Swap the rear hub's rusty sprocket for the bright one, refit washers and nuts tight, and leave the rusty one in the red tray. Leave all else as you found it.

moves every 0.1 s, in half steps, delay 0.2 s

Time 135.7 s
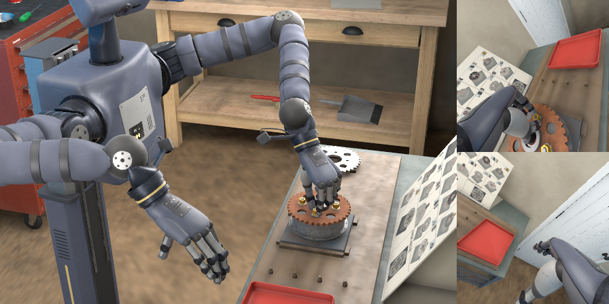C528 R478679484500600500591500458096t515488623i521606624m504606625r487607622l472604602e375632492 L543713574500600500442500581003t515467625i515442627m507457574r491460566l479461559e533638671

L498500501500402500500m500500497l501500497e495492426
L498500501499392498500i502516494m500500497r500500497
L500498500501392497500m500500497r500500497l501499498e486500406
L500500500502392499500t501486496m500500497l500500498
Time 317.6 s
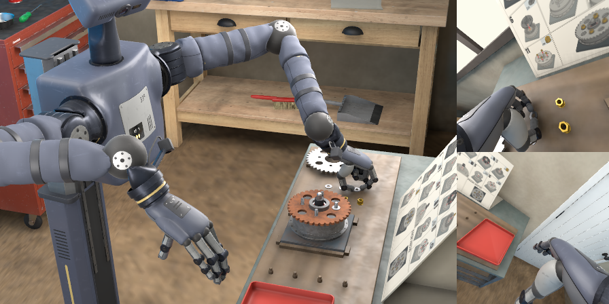C528 R478679484500600500591500458096t515488623i521606624m504606625r487607622l472604602e375633492 L577738630500600500401500488006t518468607i518439608m507455563r490458556l478459552e530652696

Lt500498499i500502499
L501500502500500500500t500501500i500499500r500501500
L500498500500498500500t500503500i500498500r500501500
L500494500t500504500i500496500
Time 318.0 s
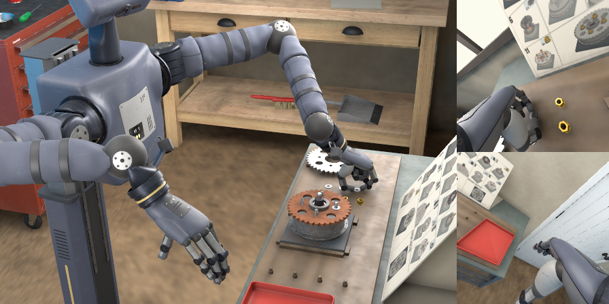C528 R478679484500600500591500458096t515488623i521606624m504606625r487607622l472604602e375633492 L577738631500600500401500488007t517469607i518439608m507455563r490458556l478459552e530652696

L500490500t500507500i499492500m500501503r500501502l500501502
L498478501500504500500m500501507r500501504
L497464497500510500500m500502507l500502505
L495450487500520500500m499500506r500500506l500500504e492472512
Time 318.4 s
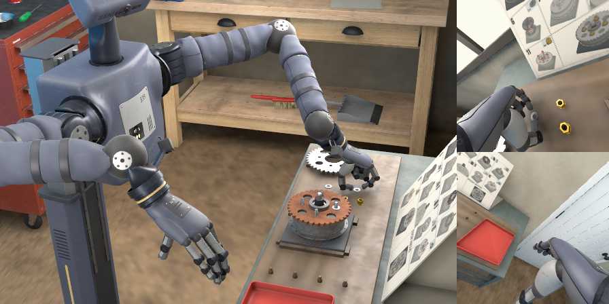C528 R478679484500600500591500458096t515488623i521606624m504606625r487607622l472604602e375633492 L577735630500600500400500490017t517476607i517431608m507457568r490460559l478460553e529651697

L489442474500532500500m499500505l501500502
L483442459500544500500r500500504l501500502
L475444446500556500500
L470442434500566500500r500500502l500500502e494470500
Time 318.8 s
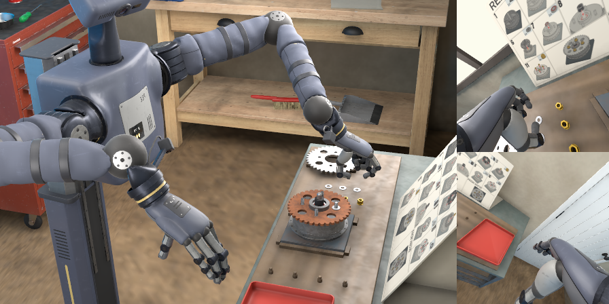C528 R478679484500600500591500458096t515488623i521606624m504606625r487607622l472604602e375632492 L574723623500600500402500517018t517476607i517431608m506457573r490460565l479460557e527645700

L470442428500572500500l500500502e497468493
L467446423500578500500e500472485
L466454419501580502500
L465466417501578502500
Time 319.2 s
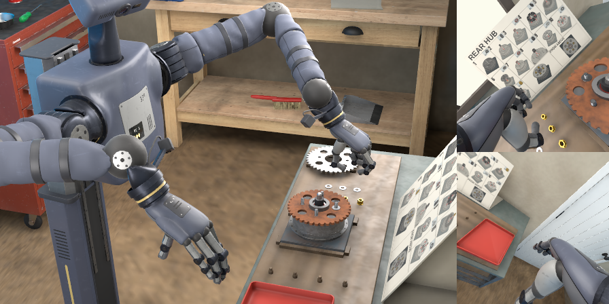C528 R478679484500600500591500458096t515488623i521606624m504606625r487607622l472604602e375632492 L567711607501600501426500567018t517476607i517431608m506457574r490460566l478461559e527639699

L463478413498576501500
L463490418498566501500
L468500424498556501500
L475516441498544501500
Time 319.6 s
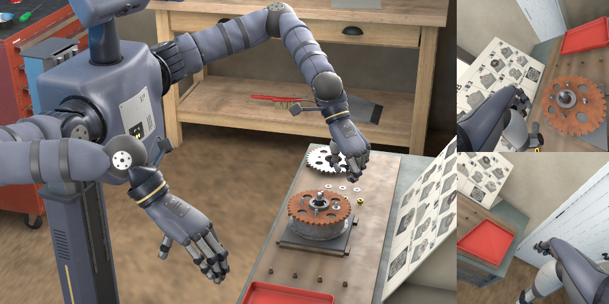C528 R478679484500600500591500458096t515488623i521606624m504606625r487607622l472604602e375632492 L560706591501600501465500594018t517476607i517431608m506457574r490460566l478461559e530640689

L481530460500534500500e513528460
L489534479500522500500
L496532491500514500500
L500524500
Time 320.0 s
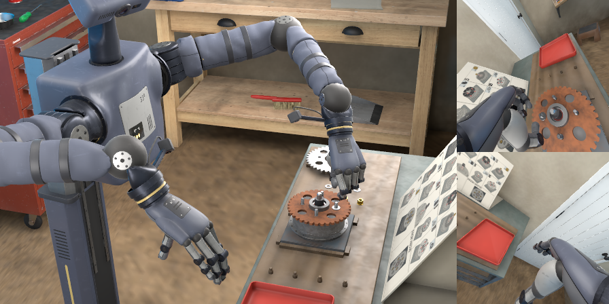C528 R478679484500600500591500458096t515488623i521606624m504606625r487607622l472604602e375632492 L556712581501600500492500600018t517476607i517431608m506457574r490460566l478461559e533646680

L501512502
L500504500
hold
hold
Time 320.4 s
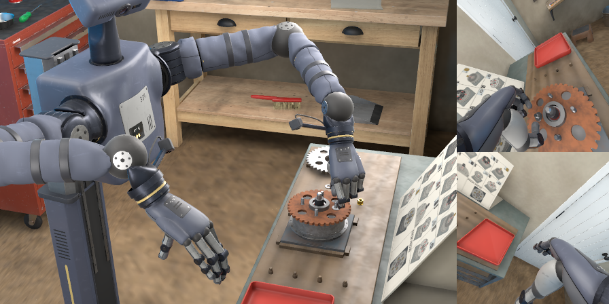C528 R478679484500600500591500458096t515488623i521606624m504606625r487607622l472604602e375632492 L556715581501600500493500600018t517476607i517431608m506457574r490460566l478461559e534648679

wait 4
L498506501
L498512501
L500518500
L500520500
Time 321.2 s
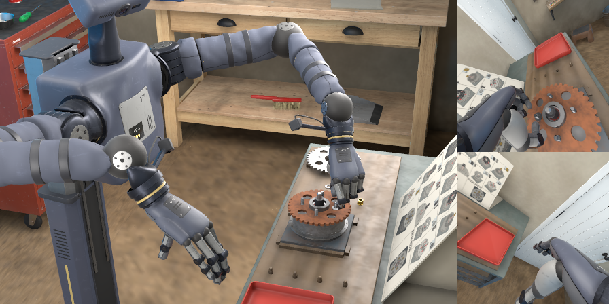C528 R478679484500600500591500458096t515488623i521606624m504606625r487607622l472604602e375632492 L556716581501600501493499600018t517476607i517431608m506457574r490460566l478461559e534649679

L500518500
L500514500
hold
L498504501
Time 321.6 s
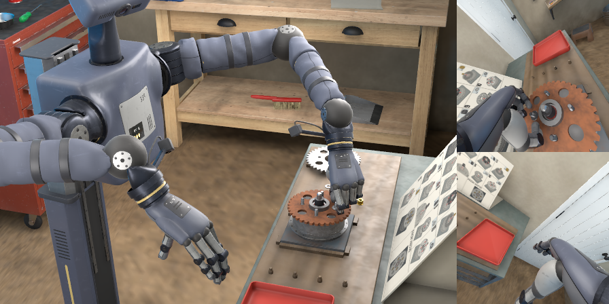C528 R478679484500600500591500458096t515488623i521606624m504606625r487607622l472604602e375632492 L556719581501600500493500600018t517476607i517431608m506457574r490460566l478461559e534651679

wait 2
Lt500495500i500504501
hold
Li500505501
Li500505500
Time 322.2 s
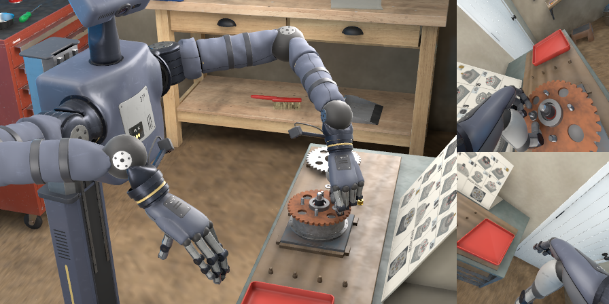C528 R478679484500600500591500458096t515488623i521606624m504606625r487607622l472604602e375632492 L556720581501600500493500600015t517474607i517433607m506457574r490460566l478461559e534651679

Lt500498500i501505500
Li500505500
Lt500497500i500500501
Lt500497500i500499500
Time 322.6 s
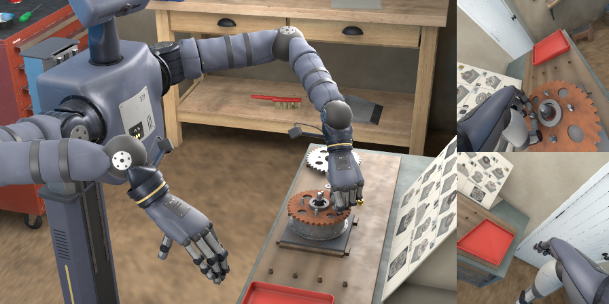C528 R478679484500600500591500458096t515488623i521606624m504606625r487607622l472604602e375632492 L556720581501600500493500600009t517470607i518437608m506457574r490460566l478461559e534651679

L500504504t500496500i500499500
hold
Lt500497500
Lt500500499i500503499r500500499
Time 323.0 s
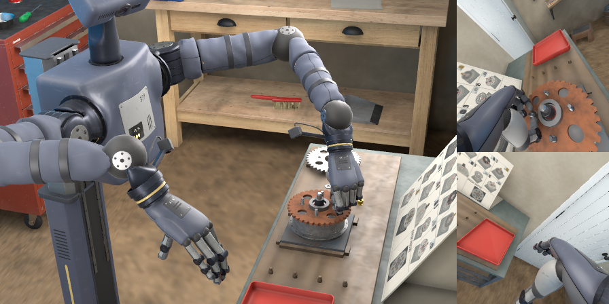C528 R478679484500600500591500458096t515488623i521606624m504606625r487607622l472604602e375632492 L556720581501600500493500600006t517467607i518436608m506457574r490460566l478461559e534651679

Lt501497497i501506498m500500498r500500497l500500498
Lt501494496i501508497m501500497l501500497
Lm501500497r500500497
Lt500493497m500500497r500500497l501499498
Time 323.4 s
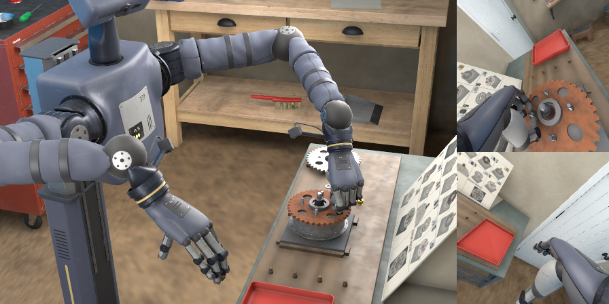C528 R478679484500600500591500458096t515488623i521606624m504606625r487607622l472604602e375632492 L556720581501600500493500600005t518467606i518438607m506457572r490460564l478461558e534651679

Lm500500497r500500497l501500498
Lm500500497r500500497l500500498
Li501507497m500500497r500500497l500500498
hold
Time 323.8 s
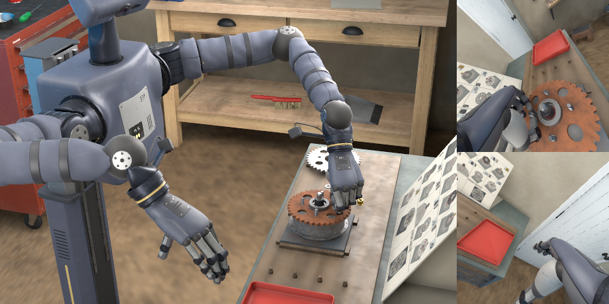C528 R478679484500600500591500458096t515488623i521606624m504606625r487607622l472604602e375632492 L556720581501600500493500600005t518467606i518438607m506457569r490460561l479460555e534651679

L500500500m500500497r500499497l500499498
L500498500
L500492500i501506498m500499498l500499498
L500486500t500496498i500504499m500499498r500499499
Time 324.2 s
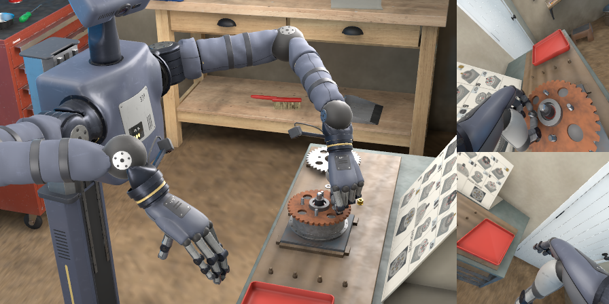C528 R478679484500600500591500458096t515488623i521606624m504606625r487607622l472604602e375632492 L556720581501600500493500600005t518467606i518438607m506457565r490459558l478459553e534651679

L500480500t500497498i500503499m500499499r499498499
L500476500m500499500r499499500
L501468502498496501500m500500501l500500501e497476503
L502460506498492501500t500497499r500500501
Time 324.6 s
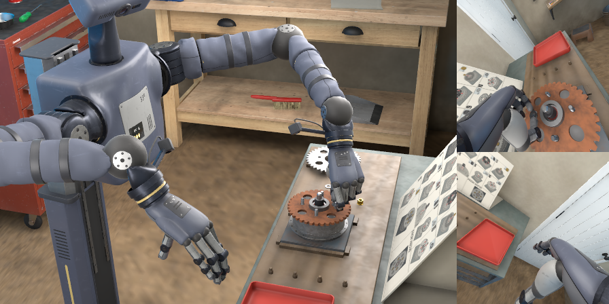C528 R478679484500600500591500458096t515488623i521606624m504606625r487607622l472604602e375632492 L556715581501600500493500600006t517467606i518438608m506455564r490458557l478459552e534649679

L512456519500488500500
L523462534500486500500
L536478554500480500500
L547496569501476502500
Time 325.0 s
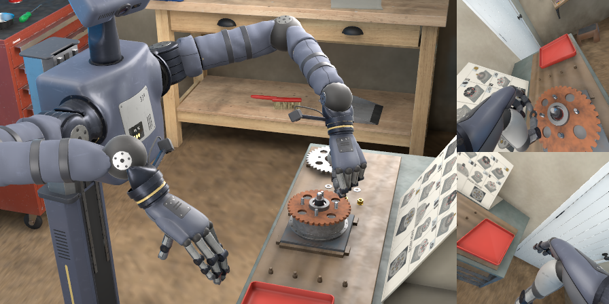C528 R478679484500600500591500458096t515488623i521606624m504606625r487607622l472604602e375632492 L558707585501600500485500599006t517467606i518438608m506456564r490458557l478459552e532644684

L552512578501470502500e485498552
L554524581500466500500e484500550
L553538580500464500500e485506546
L550550577502464499500
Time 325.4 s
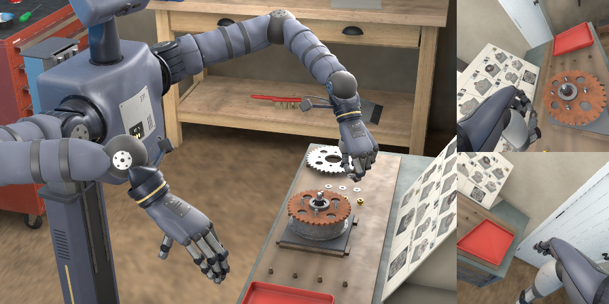C528 R478679484500600500591500458096t515488623i521606624m504606625r487607622l472604602e375632492 L571710604500600500461500592006t517467606i518438608m506456564r490458558l478459552e529644695

L548554573502466499500
L547556569500468500500i501504498m500500501
L544556564499470498500
L538556558501474497500e498514510
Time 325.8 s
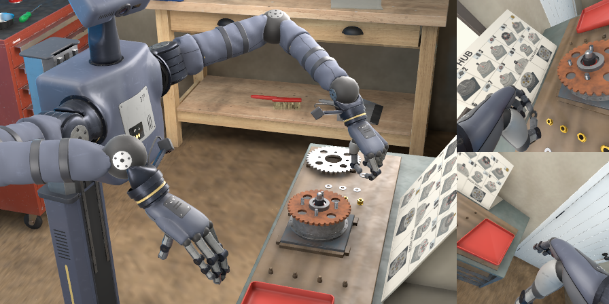C528 R478679484500600500591500458096t515488623i521606624m504606625r487607622l472604602e375632492 L581722619499600500439500579006t517467606i518438608m506456565r490458558l478459552e527648702

L526556541502480499500
L516554522500484500500
L508548509500490500500e501532502
L502536504
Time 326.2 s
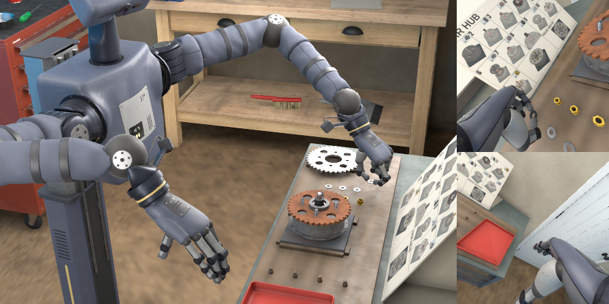C528 R478679484500600500591500458096t515488623i521606624m504606625r487607622l472604602e375632492 L586733627500600500429500570006t517467607i518438607m506456565r490458558l478459552e527651703

L501520502
L500508500499500498500
hold
hold
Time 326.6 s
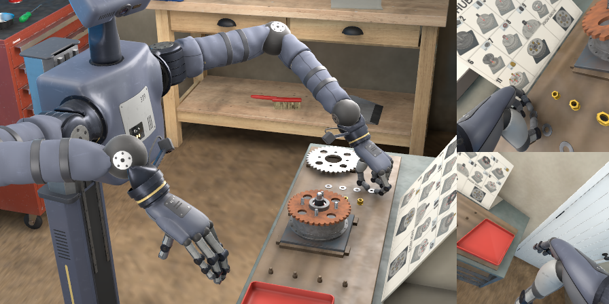C528 R478679484500600500591500458096t515488623i521606624m504606625r487607622l472604602e375633492 L586738627500600500427500569006t517467607i518438607m506456565r490458558l478459552e527655703

hold
Lt500497499i500502499
Lt500499500i500501500
Lt500501500i500499500
L500498500500498500500t500503500i500498500
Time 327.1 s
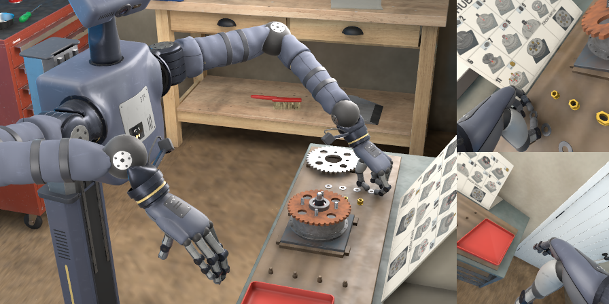C528 R478679484500600500591500458096t515488623i521606624m504606625r487607622l472604602e375633492 L586738627500600500427500569006t517468607i518438608m506456565r490458558l478459552e527655703

L500496500t500504500i500496500
L500492500500500500500t500507501i499493500m500501503r500501502l500501502
L500478500m500500506r500503504l501501504
L500462500t500504500m500500506r500501506l500500503
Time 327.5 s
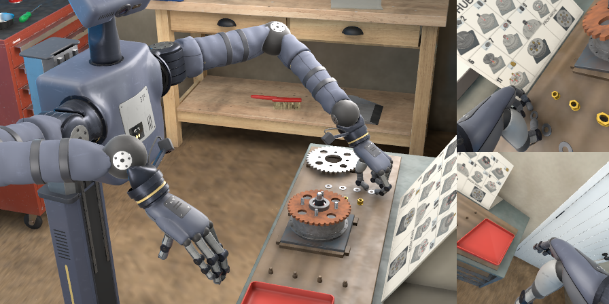C528 R478679484500600500591500458096t515488623i521606624m504606625r487607622l472604602e375633492 L586737627500600500427500568014t517473607i518433608m506456567r490459559l478459553e527655703

L500444500m500500505l501501504
L499430498m500500504r500499503
L500426500r500500502l501501503
L498432501r500500502e491472510
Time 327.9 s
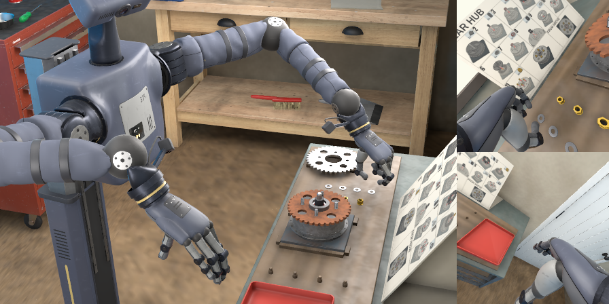C528 R478679484500600500591500458096t515488623i521606624m504606625r487607622l472604602e375633492 L586724627501600500427501568017t517475607i517430607m506456573r490459564l479461558e525651706

L500448500e495476504
L500468500r500500501
L500486500
hold
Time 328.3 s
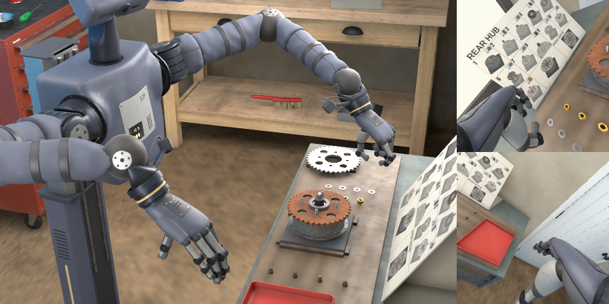C528 R478679484500600500591500458096t515488623i521606624m504606625r487607622l472604602e375632492 L586714627500600500427500568018t517476607i517430607m506456574r490459566l479461559e524647708

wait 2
Lt500501501i500499503
Lt500506508i498492511
Lt500518516i497478516
Lt499529515i498471513
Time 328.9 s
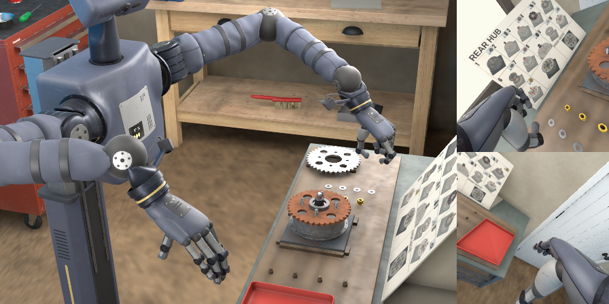C528 R478679484500600500591500458096t515488623i521606624m504606625r487607622l472604602e375632492 L586714627500600500427500568020t517477609i517428612m506456574r490460566l479461559e524647708

Lt501528508i500477505
Lt499519501i501486499
Lt498509499
hold
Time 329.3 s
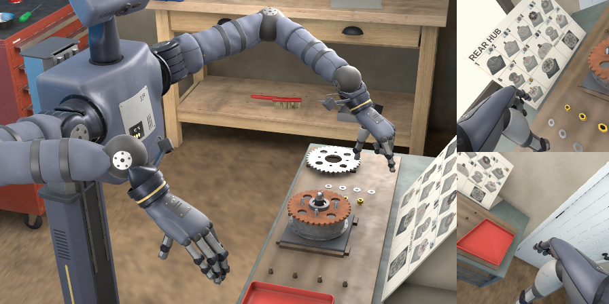C528 R478679484500600500591500458096t515488623i521606624m504606625r487607622l472604602e375632492 L586714627500600500427500568067t517509624i515398624m506456574r490460566l479461559e524647708

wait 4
Rm500497500
Ri498500500m500480498r500487501l500497502
Ri496500500m501453483r500460494l502476507
Ri495500500m502444459r502439468l506444494
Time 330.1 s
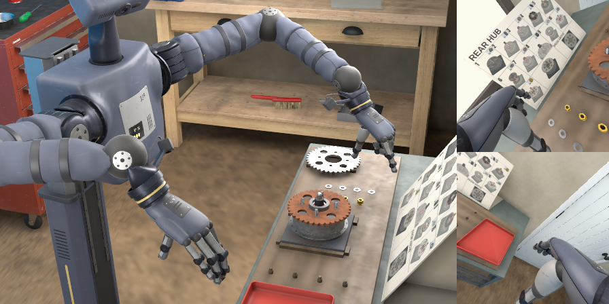C528 R478679484500600500591500458096t515488623i520606624m504593624r487599622l472602603e375632492 L586714627500600500427500568072t515512623i515394623m506456574r490460566l479461559e524647708

Rm502460454r503449451l507439465
Ri498500500m501484467r502475452l504461454
Rm501497486r501495474l502490464
Rl500501488
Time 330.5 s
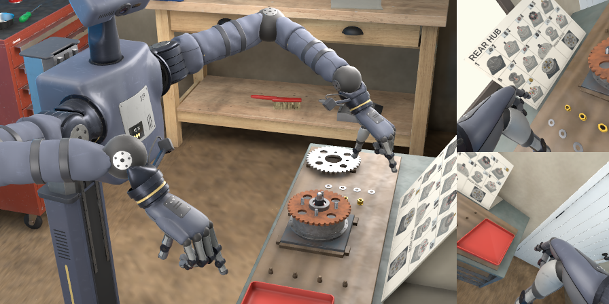C528 R478679484500600500591500458071t515488623i516604624m506544577r490540571l478537569e375632492 L586714627500600500427500568072t515512623i515394623m506456574r490460566l479461559e524647708

Rr500500498l501500497
Rr500500499l501500498
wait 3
Rl500501499
Rt500505501i500496501
Rt500509502i500491502
Rt500518504i500482504m500500498r500500499l500500499
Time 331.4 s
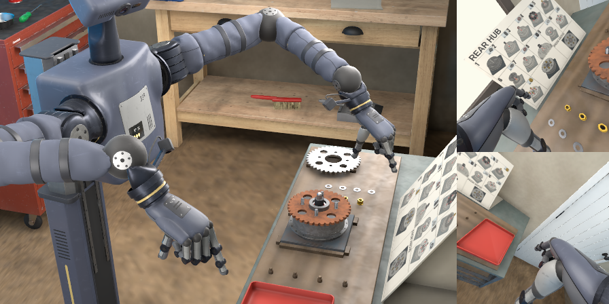C528 R478679484500600500591500458068t515490624i516603625m506544575r490540566l479539560e375632492 L586714627500600500427500568072t515512623i515394623m506456574r490460566l479461559e524647708

Rt500505500i500495500m500500499r500501500l500499500
Rt500508501i500492501l500500499
Rt501526499i501475499m500500498r500500498l500500498
Rt500499500i499500500m500500501r500499500l501500500
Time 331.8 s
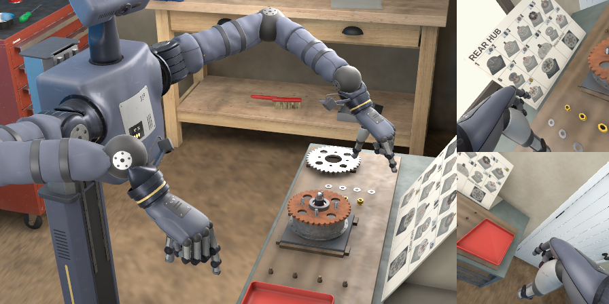C528 R478679484500600500591500458050t515502626i516590627m506544573r490541566l479539559e375632492 L586714627500600500427500568072t515512623i515394623m506456574r490460566l479461559e524647708

Rt500514499i500486499m500500499r500500498l501500499
Rt499492498i499509498m500500502r500500501l500500502
Rt500489498i500512498l500500501
hold
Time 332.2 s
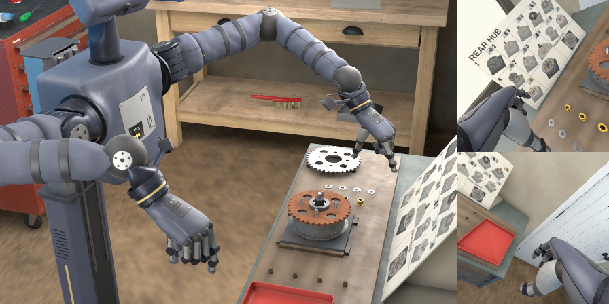C528 R478679484500600500591500458034t515512625i515580626m506544574r490540565l479539559e375632492 L586714627500600500427500568072t515512623i515394623m506456574r490460566l479461559e524647708

R501502502504500498500
R503504507509502496500
R505506513519506494500e497514497
R508508518528510490500e495516498
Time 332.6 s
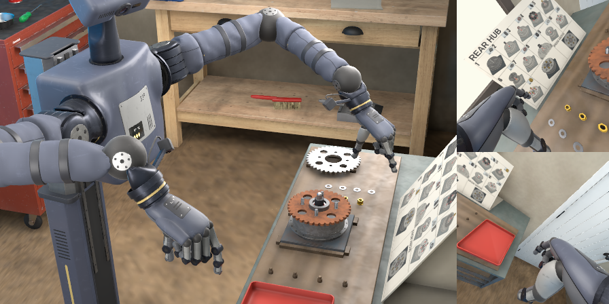C528 R478680485501600503591500458054t515500624i515594625m506544574r490540566l479539559e375634492 L586714627500600500427500568072t515512623i515394623m506456574r490460566l479461559e524647708

R510510524536514487500e496526495
R515508531544518486500e492536492
R519506535554520484500e494544492
R525500539562522482500e499544492
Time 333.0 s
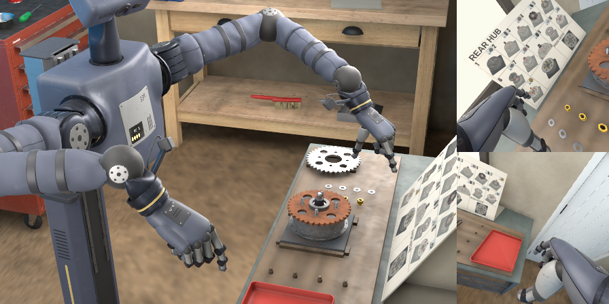C528 R482682493514593533585506448055t515499624i515594625m506544574r490540566l479539559e374639491 L586714627500600500427500568072t515512623i515394623m506456574r490460566l479461559e524647708

R531494541570524481500e501552491
R536486543579526482500
R542478543586526483500
R547470539594524486500
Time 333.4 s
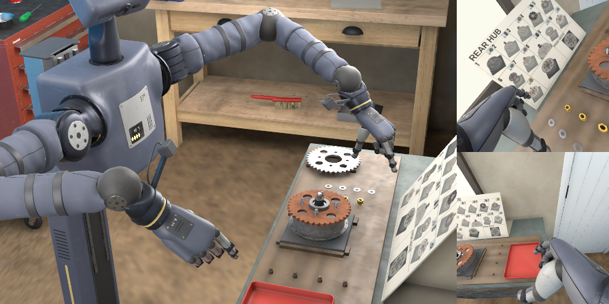C528 R490678503534559573577527442055t515499624i515594625m506544574r490540566l479539559e374650489 L586714627500600500427500568072t515512623i515394623m506456574r490460566l479461559e524647708

R552462535602524489500e528576488
R555456527608522493500e529572492
R560454518615518499500e538568493
R564458512619514504500e550566494
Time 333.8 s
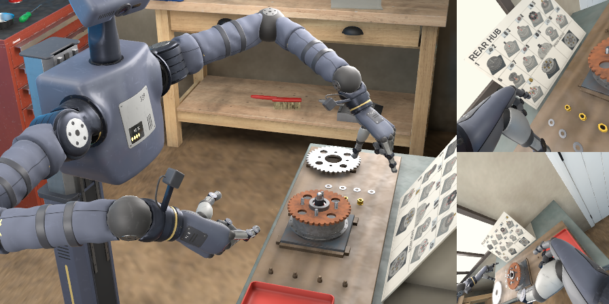C528 R502667511551491586571562465055t515499624i515594625m506544574r490540566l479539559e379665487 L586714627500600500427500568072t515512623i515394623m506456574r490460566l479461559e524647708

R569462508621510509500e559562497
R575472507623502518500e569560499
R583482511623496524500e574554501
R589496516624490530500e584544504
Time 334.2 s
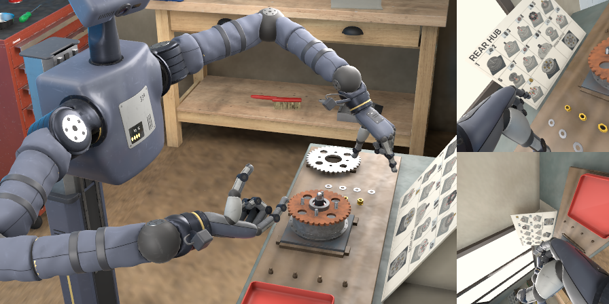C528 R518657511559433545562573528055t515499624i515594625m506544574r490540566l479539559e392679486 L586714627500600500427500568072t515512623i515394623m506456574r490460566l479461559e524647708

R594508532620484538500e590538507
R599520549616478544500e594530512
R599530569612474548500e598518515
R597538589604470556500e599508519
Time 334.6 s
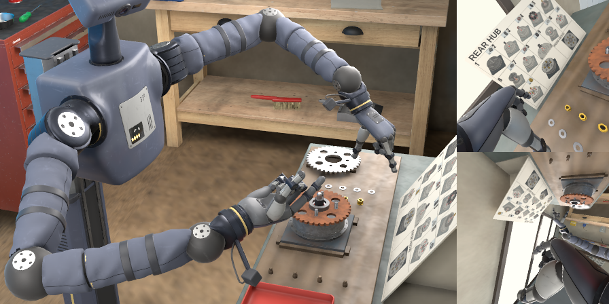C528 R540660518578438492536534587055t515499624i515594625m506544574r490540566l479539559e412687488 L586714627500600500427500568072t515512623i515394623m506456574r490460566l479461559e524647708

R590544605597470561500e600496521
R581546614589472567500
R567550613581476574500
R553548606572482578500
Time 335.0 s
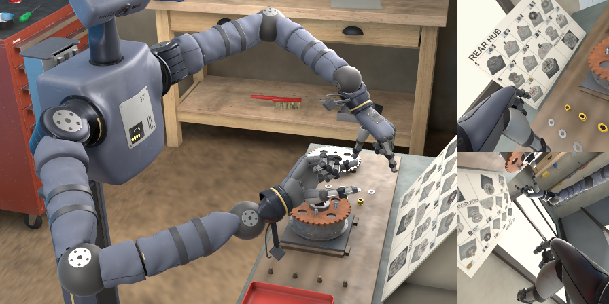C528 R558670537597485483514482597055t515499624i515594625m506544574r490540566l479539559e434687493 L586714627500600500427500568072t515512623i515394623m506456574r490460566l479461559e524647708

R538546595563490582500
R522544582553496584500
R504542576545500585500e559430521
R490536569539504581500e553430523
